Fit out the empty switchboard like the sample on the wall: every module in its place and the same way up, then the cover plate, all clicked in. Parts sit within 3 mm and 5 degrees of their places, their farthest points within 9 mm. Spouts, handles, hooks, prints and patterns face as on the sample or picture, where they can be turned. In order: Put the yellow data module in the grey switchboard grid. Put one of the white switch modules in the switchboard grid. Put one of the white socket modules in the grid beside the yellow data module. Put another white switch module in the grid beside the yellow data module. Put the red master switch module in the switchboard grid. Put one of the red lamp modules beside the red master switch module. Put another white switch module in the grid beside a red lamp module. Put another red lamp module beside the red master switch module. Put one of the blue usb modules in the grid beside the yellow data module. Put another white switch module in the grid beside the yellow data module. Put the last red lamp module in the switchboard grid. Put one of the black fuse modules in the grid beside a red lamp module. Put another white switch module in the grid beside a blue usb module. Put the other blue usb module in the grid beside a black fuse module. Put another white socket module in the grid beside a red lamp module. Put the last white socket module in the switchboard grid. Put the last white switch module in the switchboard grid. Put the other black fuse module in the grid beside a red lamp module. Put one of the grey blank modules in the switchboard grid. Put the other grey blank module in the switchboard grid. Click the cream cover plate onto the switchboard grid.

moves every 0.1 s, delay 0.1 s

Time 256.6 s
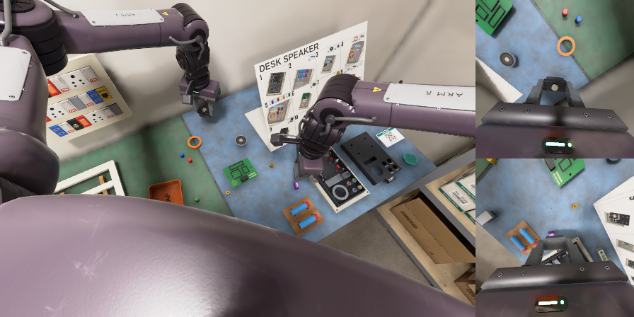C562 R543650317500600500503500600044e599546283 L473650371500600500405500532043e422551326

R501505480 L539499464500516500500e519499506
R500503491 L540501463500516500500e524499507
R500501496 L539500464500517500500
L536502465499516500500
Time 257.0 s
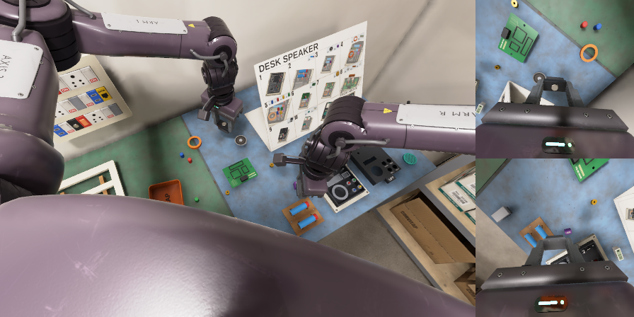C562 R544652307500600500503500600044e603547280 L490649356500600500417500556043e428550328

L531504469499514500500
L521505479500510500500
L511505489500509499500
L503504495500516499500
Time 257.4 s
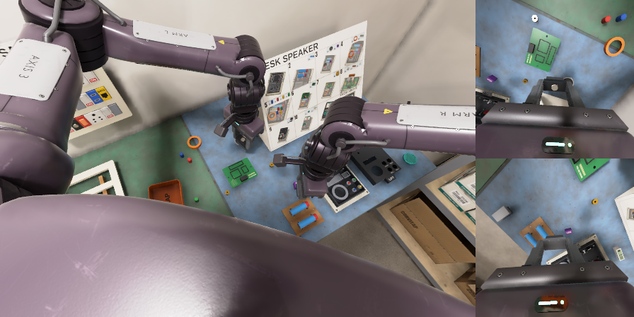C562 R544652307500600500503500600044e602547280 L503651344500600500430500572043e437552330

L500501498500527500500e507493501
L499499499500538500500
L500499500501543500500
L500499499500536500500
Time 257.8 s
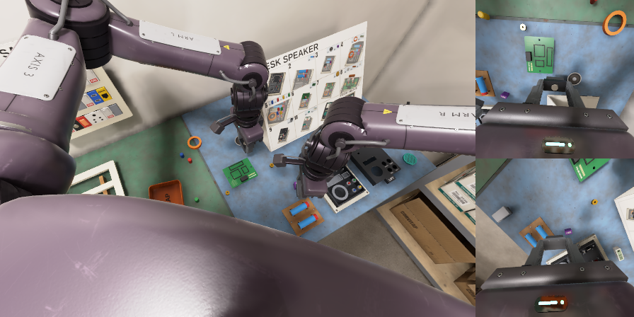C563 R544652307500600500503500600044e603547280 L505652343500600500464500593043e440550330

L500499499500526500500
L499499499500514500500
L499499499
Le504496501
